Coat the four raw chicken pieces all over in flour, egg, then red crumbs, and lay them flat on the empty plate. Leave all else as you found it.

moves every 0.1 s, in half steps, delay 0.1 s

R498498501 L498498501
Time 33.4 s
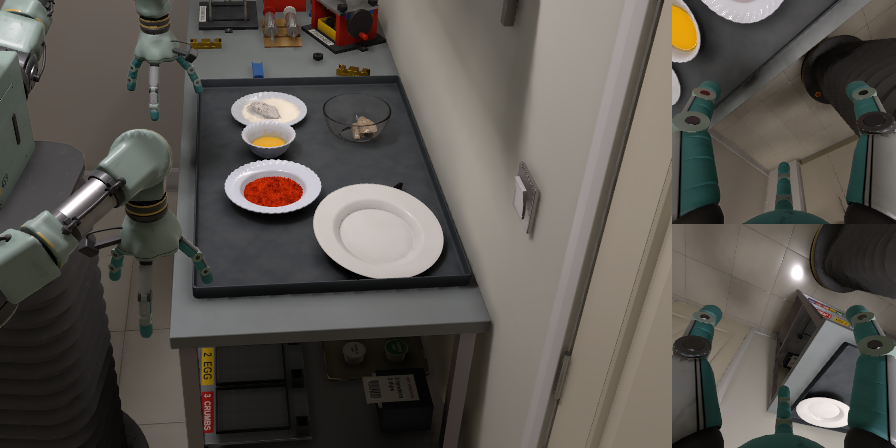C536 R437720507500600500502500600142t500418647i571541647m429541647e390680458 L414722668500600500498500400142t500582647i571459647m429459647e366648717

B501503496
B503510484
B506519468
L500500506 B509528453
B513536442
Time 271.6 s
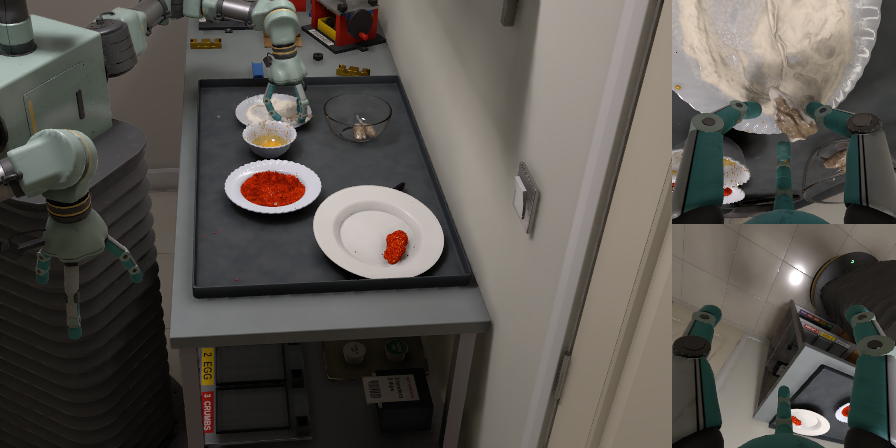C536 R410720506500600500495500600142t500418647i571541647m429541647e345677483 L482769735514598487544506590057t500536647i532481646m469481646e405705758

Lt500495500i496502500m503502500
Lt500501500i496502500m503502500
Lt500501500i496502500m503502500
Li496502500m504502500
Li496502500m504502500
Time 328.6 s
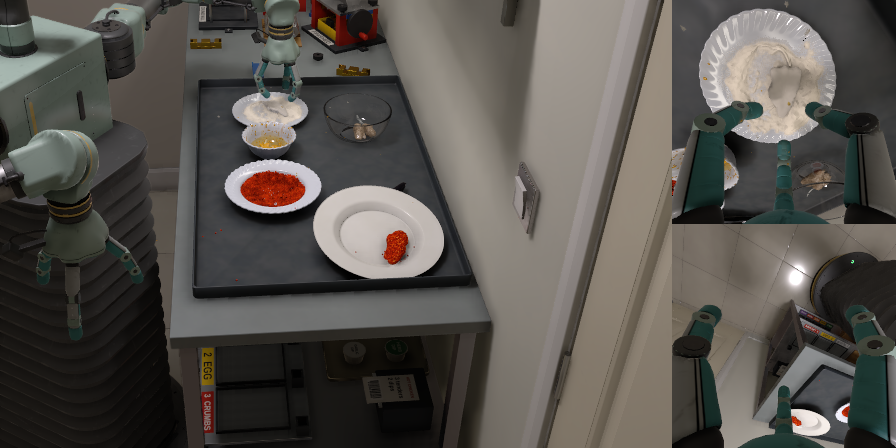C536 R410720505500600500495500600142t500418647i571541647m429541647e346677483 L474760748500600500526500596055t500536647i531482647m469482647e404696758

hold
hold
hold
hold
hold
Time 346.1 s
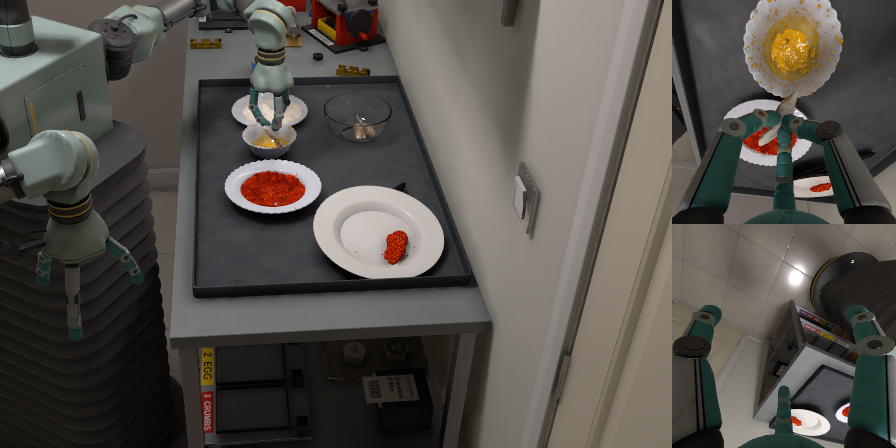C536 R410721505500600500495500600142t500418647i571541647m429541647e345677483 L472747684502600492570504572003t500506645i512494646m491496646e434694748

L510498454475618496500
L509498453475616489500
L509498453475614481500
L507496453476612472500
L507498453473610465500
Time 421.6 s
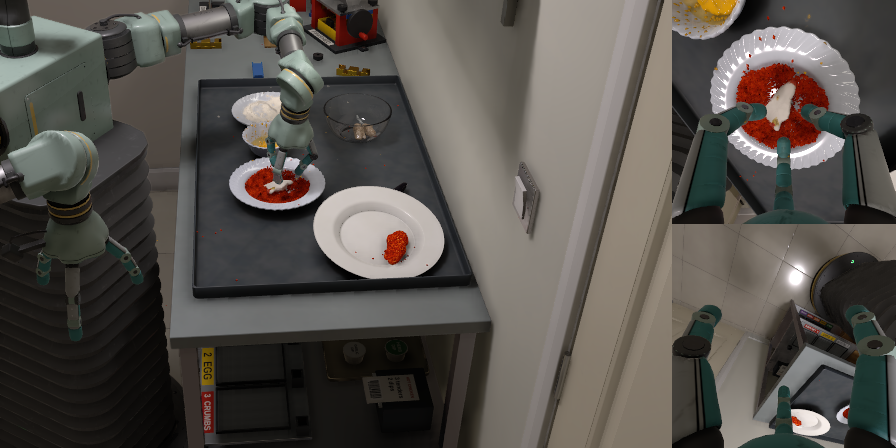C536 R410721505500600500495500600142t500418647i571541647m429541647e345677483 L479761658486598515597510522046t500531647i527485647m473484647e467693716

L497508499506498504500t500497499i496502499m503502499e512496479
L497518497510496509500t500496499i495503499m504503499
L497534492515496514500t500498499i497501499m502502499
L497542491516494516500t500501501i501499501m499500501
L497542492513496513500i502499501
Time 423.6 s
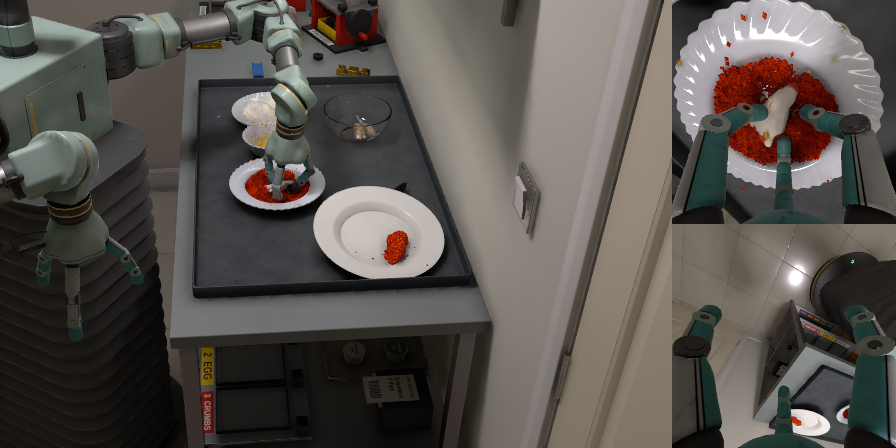C536 R410721505500600500495500600142t500418647i571541647m429541647e345677483 L479771657490599510597507524042t500529647i525485646m475486647e466698718

hold
hold
hold
hold
Li499501501
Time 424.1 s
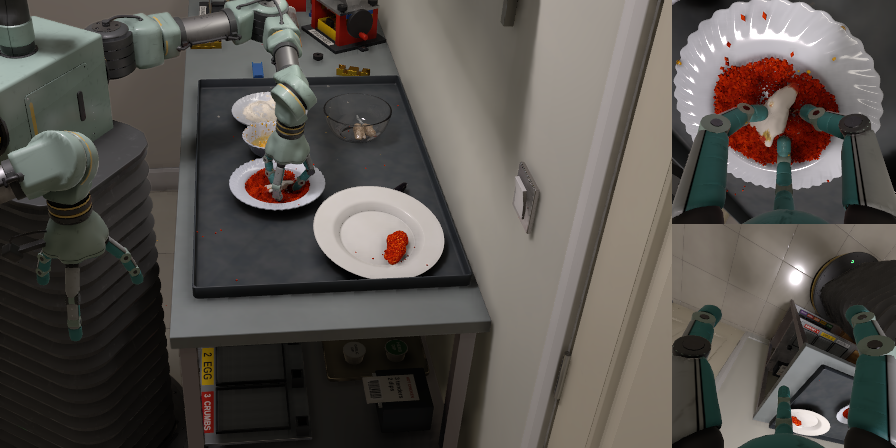C536 R410721505500600500495500600142t500418647i571541647m429541647e345677483 L479771657490599510597507524042t500529647i525485646m475486647e466698718

hold
hold
L499500503501500502500t500493500i495503500m505503500
L497500503503500503500t500487500i489506500m511506500
L495500504506500504500t500487500i489506500m511506500
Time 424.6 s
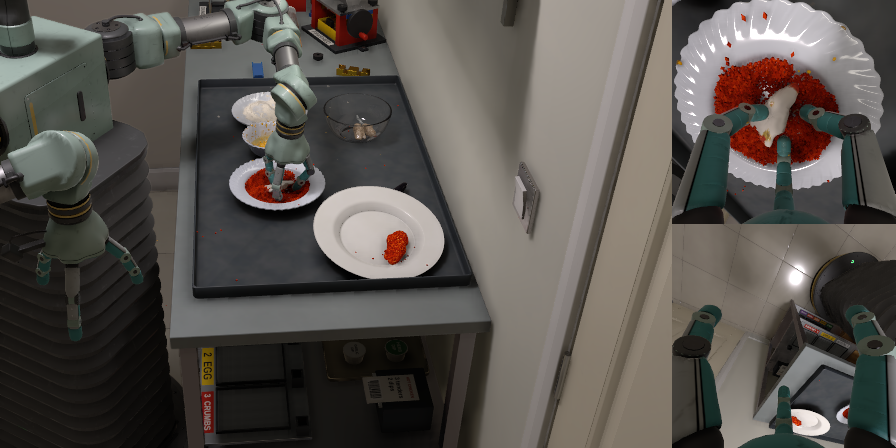C536 R410721505500600500495500600142t500418647i571541647m429541647e345677483 L479771657490599510597507524040t500528647i524486647m476486647e466698718

L495500504506500506500t500491499i489506499m511506499
L494500506507500508500t500495498i493504497m506503497
L494500506509500508500t500494498i492504496m506504497
L494500506509500508500m506503497
L494500506509500508500i493504497
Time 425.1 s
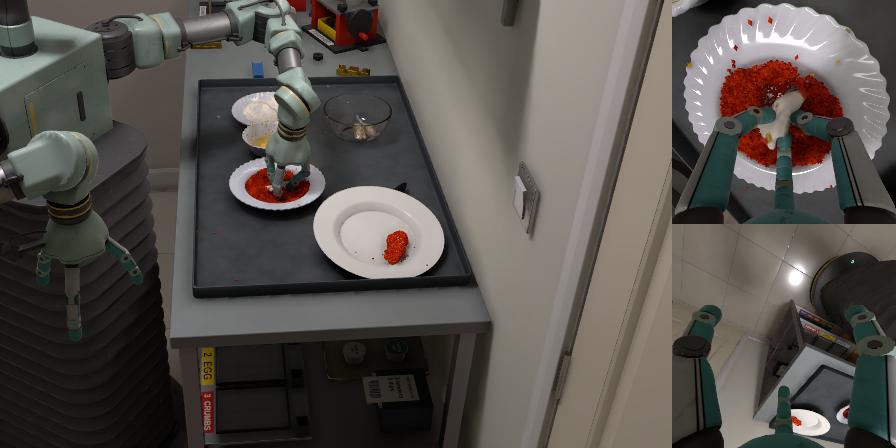C536 R410721505500600500495500600142t500418647i571541647m429541647e345677483 L478771658486598515596510525019t500516647i517491647m485492646e467698716

L494500506510500509500
L493498504510500509500
L495498504
L497498503506500504500
L497500503503500503500
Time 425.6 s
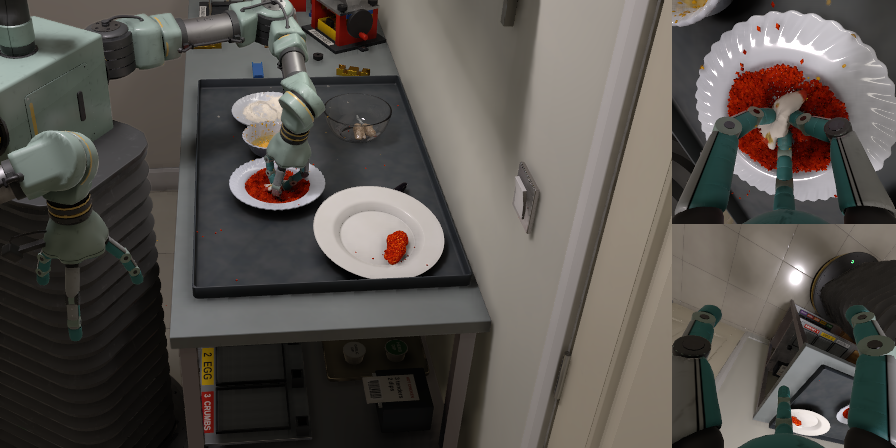C536 R410721505500600500495500600142t500418647i571541647m429541647e345677483 L477771659480596521596514526017t500515647i517491647m485493646e469697712

hold
L497496503494500496500
L497492503487500487500
L495484504475500477500
L495480504468500468500
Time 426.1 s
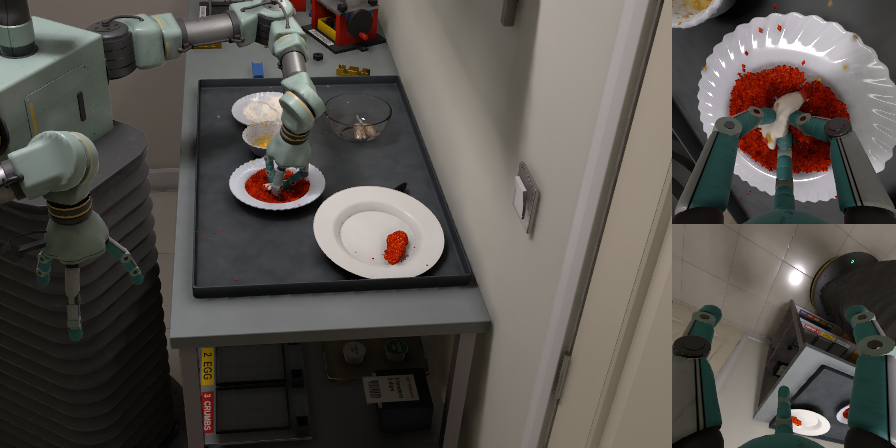C536 R410721505500600500495500600142t500418647i571541647m429541647e345677483 L477771659481596520596514526017t500514647i517491647m485493646e469697714

L493480504468500468500
L495482504474500473500
L496488501482500485500
L498492501491500492500
hold
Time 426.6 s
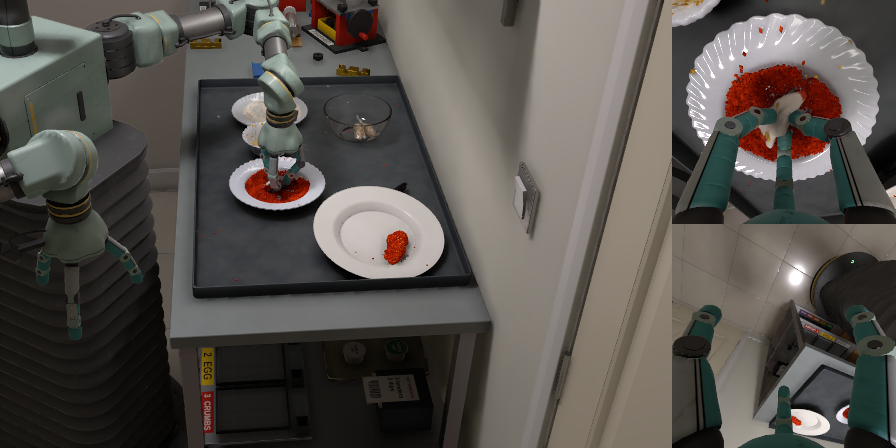C536 R410720505500600500495500600142t500418647i571541647m429541647e345677483 L476768659499600502597501524016t500514647i516491647m486493646e460698726

hold
hold
hold
hold
hold
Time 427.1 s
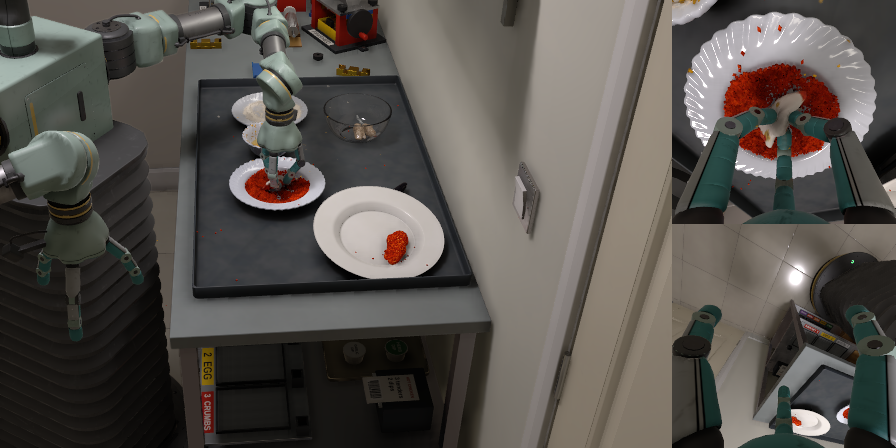C536 R410721505500600500495500600142t500418647i571541647m429541647e345677483 L477768659500600500597500524016t500514647i516491647m486492646e459698727

hold
hold
hold
hold
hold
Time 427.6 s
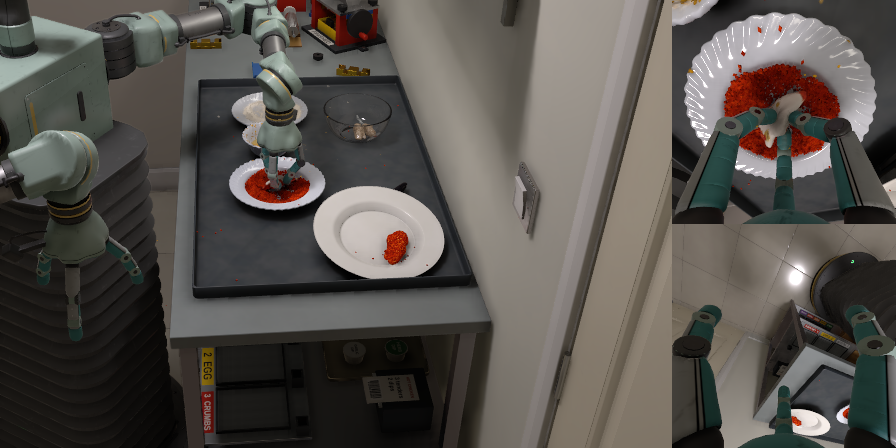C536 R410721505500600500495500600142t500418647i571541647m429541647e345677483 L477768659500600500597500524016t500514647i516491647m486492646e459698727

hold
hold
L495496497491510497500
L494494496479522494500
L489492491460542492500
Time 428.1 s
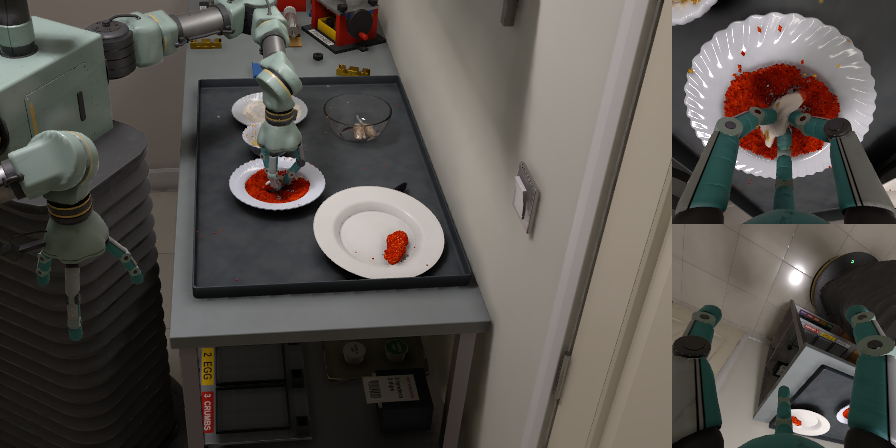C536 R410721505500600500495500600142t500418647i571541647m429541647e345677483 L477768659500600499597500523016t500514647i516492647m486492646e459698727

L485490488444558489500
L480490485430572486500
L482488483425576483500
L484488484425574485500
L488490483430568486500
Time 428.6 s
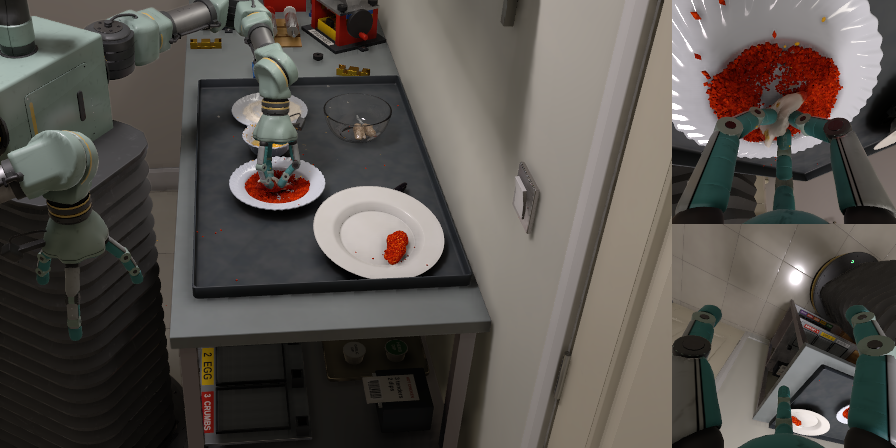C536 R410721505500600500495500600142t500418647i571541647m429541647e345677483 L474767656499593463599495485015t500514647i516492647m486492646e445699740

L492492484434562486500
L492492484438560485500
L492492484440558484500
L493494485447550486500
L494500487459540491500
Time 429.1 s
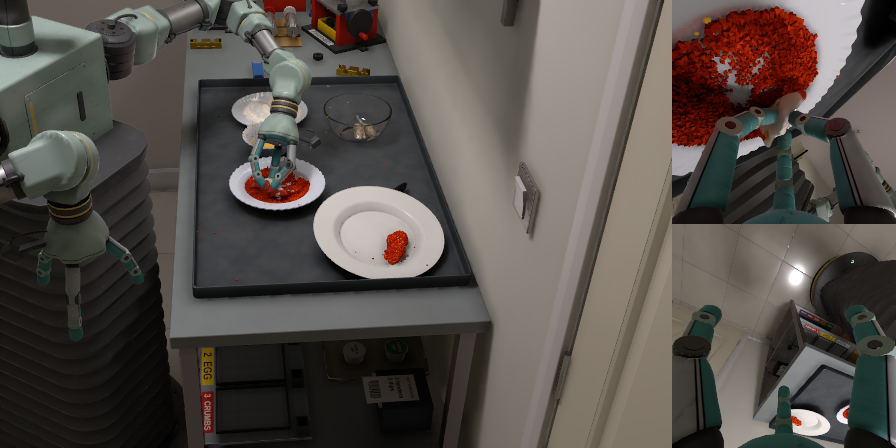C536 R411721505500600500495500600142t500418647i571541647m429541647e345677483 L471765651481569430582472450015t500514646i516492647m486492646e440700744

L496508495475524494500
L496516499
L498514507497504497500
L500510513501502497500
L504504518508502497500
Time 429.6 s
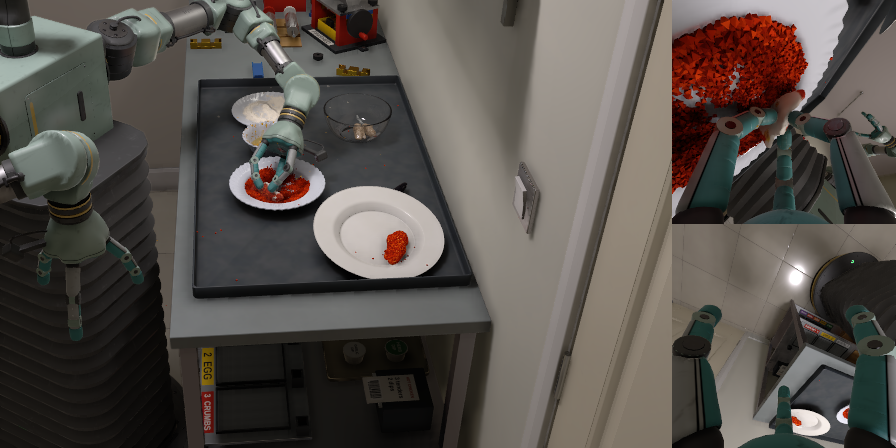C536 R411721505500600500495500600142t500418647i571541647m429541647e345677483 L471767650471556423571459443015t500514646i516492647m486493646e443703741

L505502521509500497500
L507500521509500497500
L506500517508500497500
hold
L499498504
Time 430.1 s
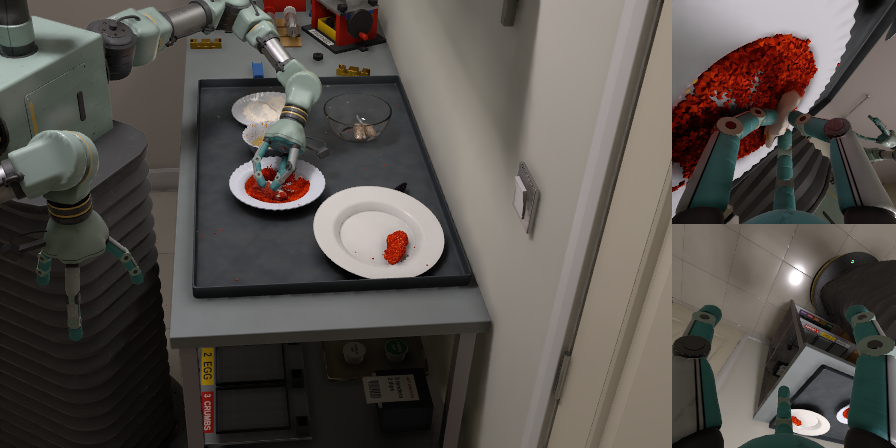C536 R410721505500600500495500600142t500418647i571541647m429541647e345677483 L472768654471561426570460441015t500514646i515492647m486493646e443702742

hold
hold
hold
hold
L496498499
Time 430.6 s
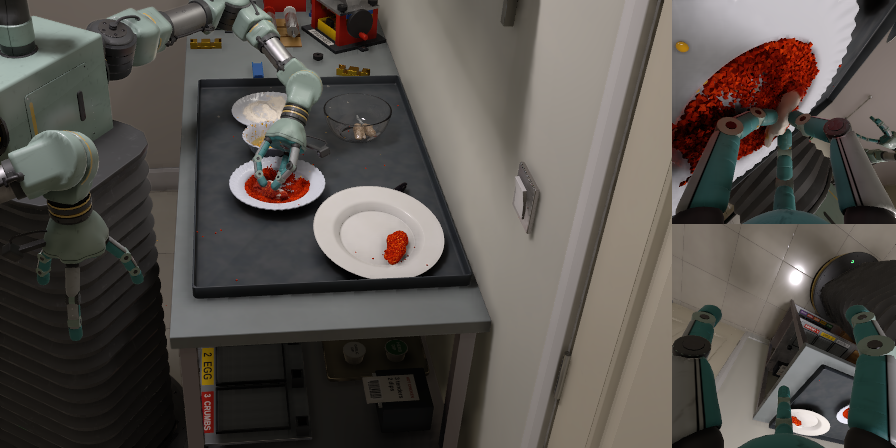C536 R410721505500600500495500600142t500418647i571541647m429541647e345677483 L472768655471561426570461440015t500514646i515492647m486493646e442702742

hold
hold
hold
hold
hold
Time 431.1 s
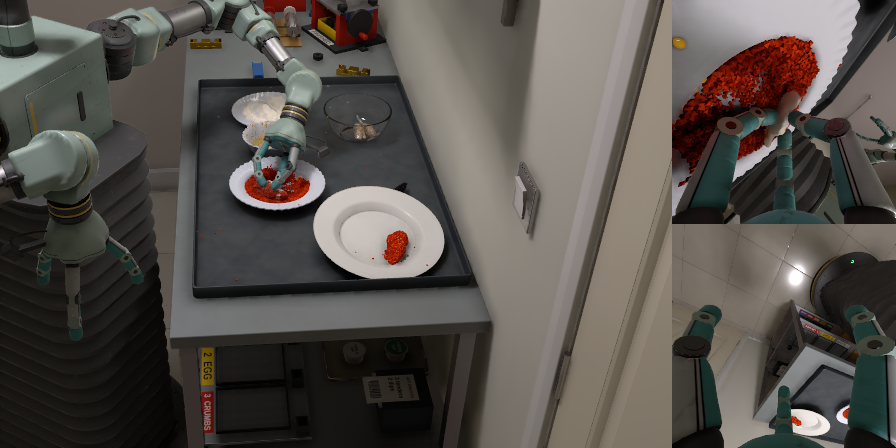C536 R410721505500600500495500600142t500418647i571541647m429541647e345677483 L472768654471561426570461440015t500514646i515492647m486493646e442702742

hold
L497494499513500494500t500499499i496502498m503501499
L497492499528500489500t500505500i501499499m497498500
L498492501551500481500t500512500i507495500m491494501
L499496504564500476500t500512500i509494500m490493501
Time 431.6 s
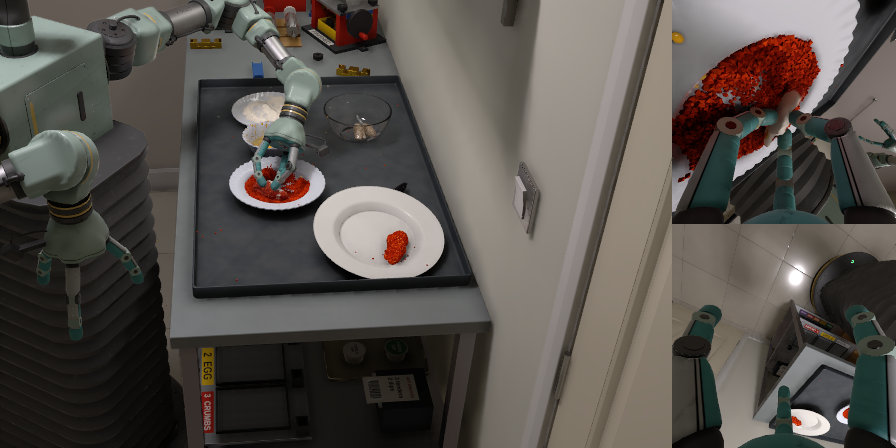C536 R410721505500600500495500600142t500418647i571541647m429541647e345677483 L472768655473566430569463438017t500516646i515492647m486493646e442701742

L506498513563500475500t500509500m491494500
L511496521553498476500t500502500i503498500m497498500
L511484526540498482500t500508500i507496500m493496500
Re504502501 L504468520535500486500t500510500i508495500m492495500e518484485
L489454497543500483500e545478464
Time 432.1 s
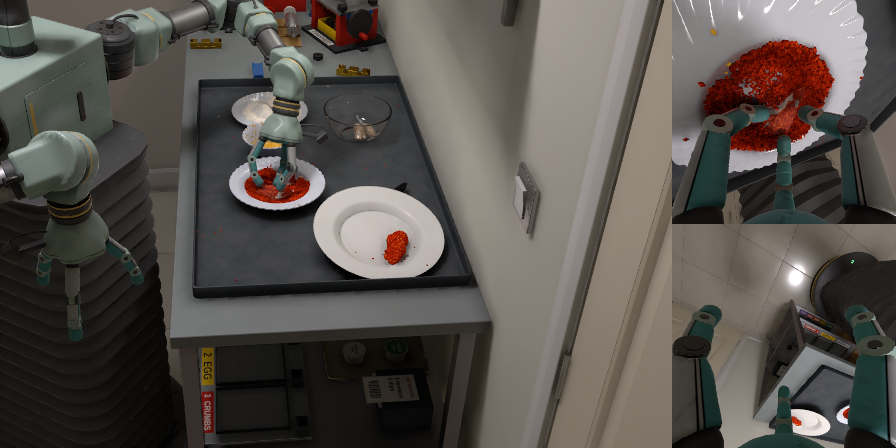C536 R410721505500600500495500600142t500418647i571541647m429541647e345677483 L473768658484590460565479427041t500528647i525486647m475486647e445700740

L473450475556500479500t500504500
L467456465558500478500i502499500
L471470465550500479500
L482482477533500487500
L490490489518500492500
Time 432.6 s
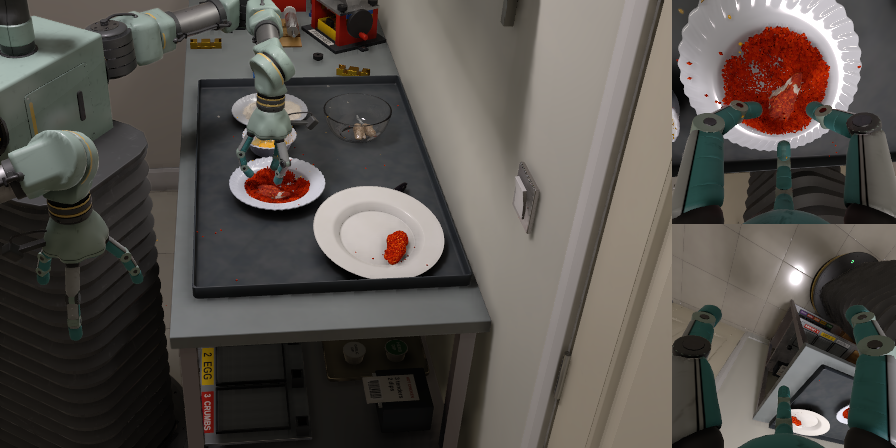C536 R410721505500600500495500600142t500418647i571541647m429541647e345677483 L470760656497600492563496422057t500537647i532481647m468481646e457695729

hold
hold
L496498501
hold
hold
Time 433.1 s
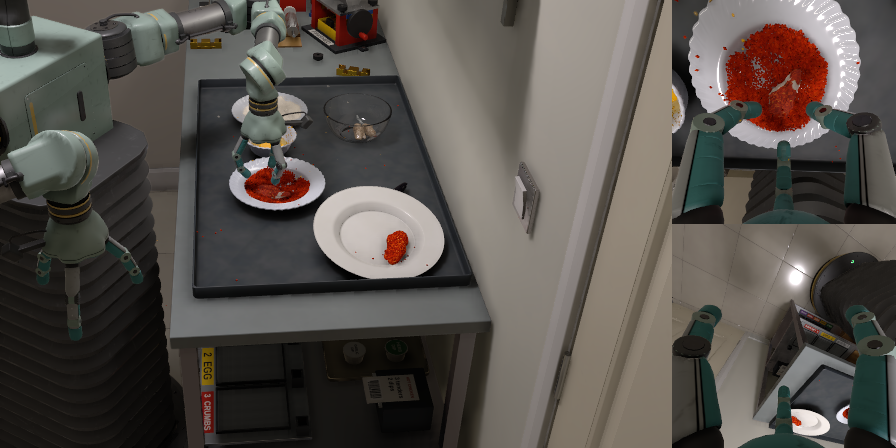C536 R410721505500600500495500600142t500418647i571541647m429541647e345677483 L469759655500600500563500422058t500537647i532481647m468481646e462694724

hold
hold
hold
hold
hold
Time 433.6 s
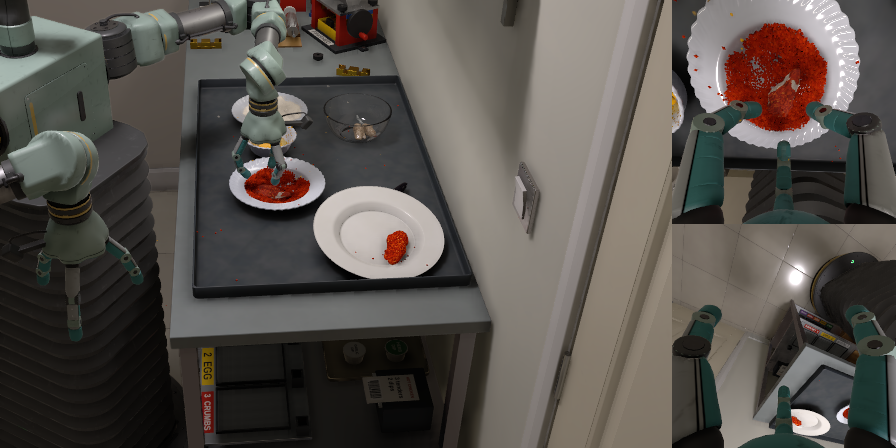C536 R410721505500600500495500600142t500418647i571541647m429541647e345677483 L469759654500600500563500422058t500537647i532481647m468481646e462694724

hold
hold
hold
L498498501500502500500
L501500502500512500500
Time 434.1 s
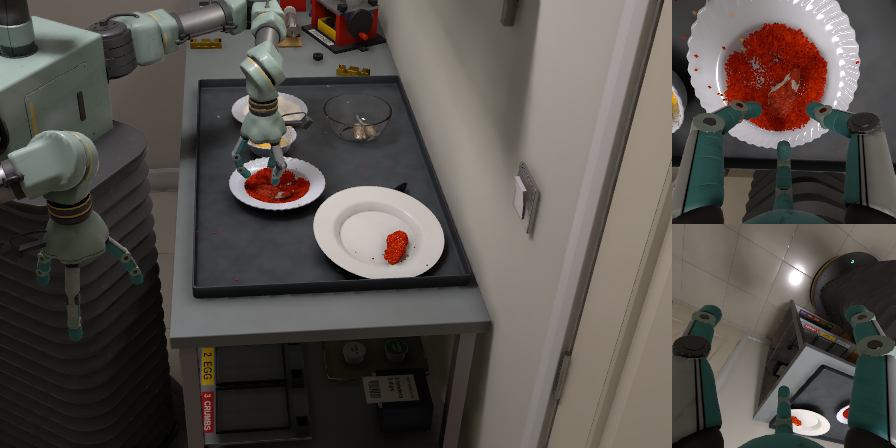C536 R410721505500600500495500600142t500418647i571541647m429541647e345677483 L469759654500600500563500422058t500537647i532481647m468481646e462694724

L503504503500526500500
L506510506500552500500
L511516509500576500500
L514520510500594500500
L516520511500602500500
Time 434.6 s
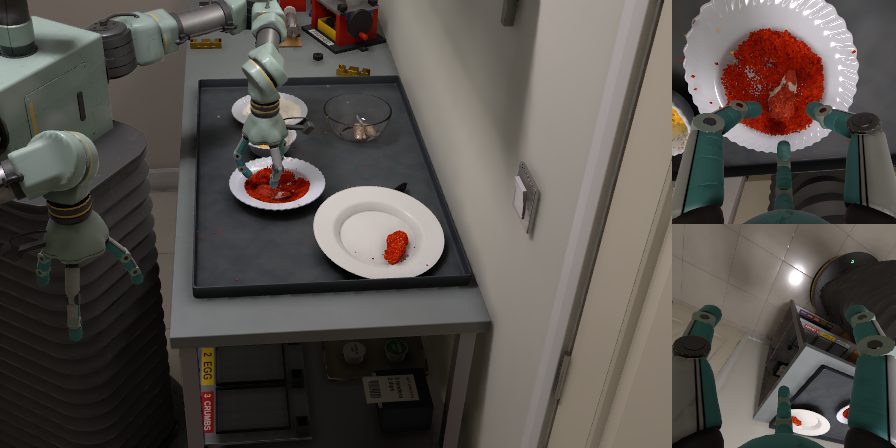C536 R410721505500600500495500600142t500418647i571541647m429541647e345677483 L470761655500600500543500410058t500537647i532481647m468481646e461694724

L514522510500598500500
Re504500501 L513524508500586500500e500496500
L509530508500562500500
L504534505500538500500
L501534502500520500500
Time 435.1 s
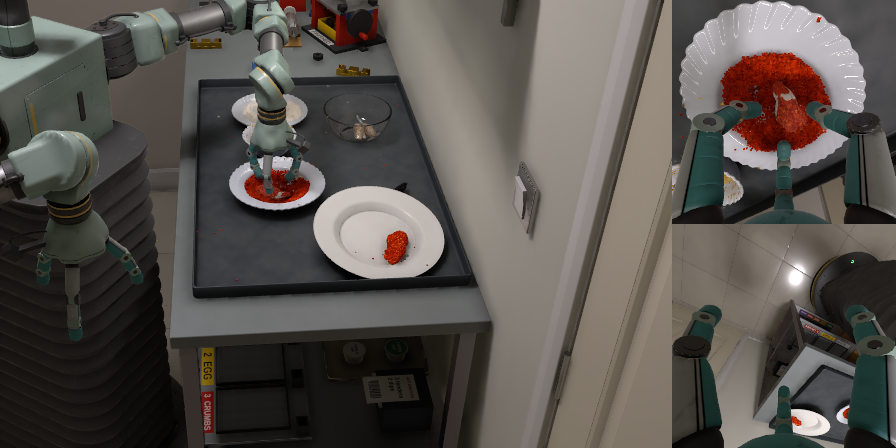C536 R410721505500600500495500600142t500418647i571541647m429541647e345677483 L473766657500600500482500402058t500537647i532481647m468481646e461694725

L498528501t500496500i496502500m503502500
L498518501t500495500i495503500m504503500
Lt500495500
Lt500495500i495503500m504502500
Lt500495500i495503500m504502500
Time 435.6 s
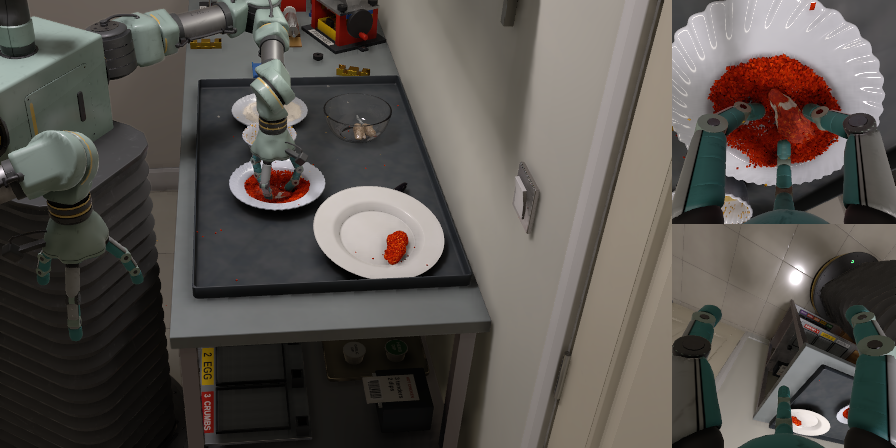C536 R410721505500600500495500600142t500418647i571541647m429541647e345677483 L473772657500600501473500404049t500532647i528484647m471484646e462696724

L497498499t500495500m504502500
Lt500495500i495503500m504503500
Lt500495500i495503500m504503500
Lt500495500i495503500m504504500
L498498501t500494500i495503500m505504500
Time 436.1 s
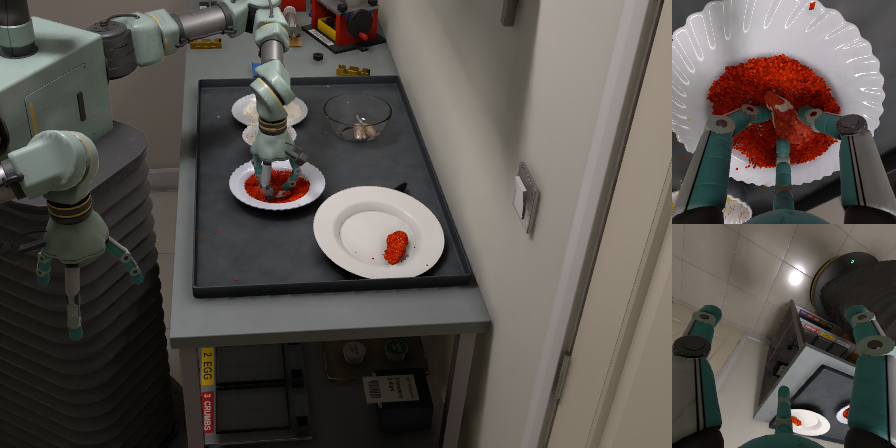C536 R410721505500600500495500600142t500418647i571541647m429541647e345677483 L473772657500600501473500404037t500526647i521487647m475484647e462696724

Lt500494499i495503499
Lt500493499i494504499m506505499
Lt500493499i494504499m502503499
Lt500498499i494504499
Li493504499
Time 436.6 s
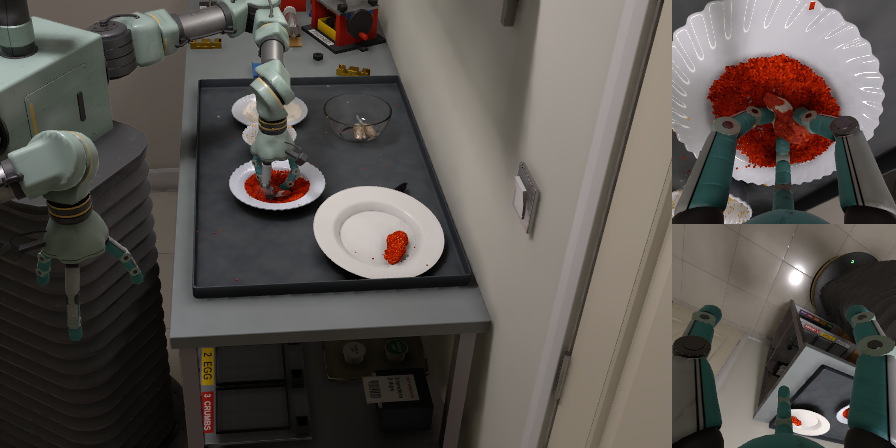C536 R410721505500600500495500600142t500418647i571541647m429541647e345677483 L473772657500600501473500404030t500521647i518489648m477485648e462696724

Lt500495498i495504497m506505497
Lt500491497i491506495m511508496
hold
Lt500492497
L497498499
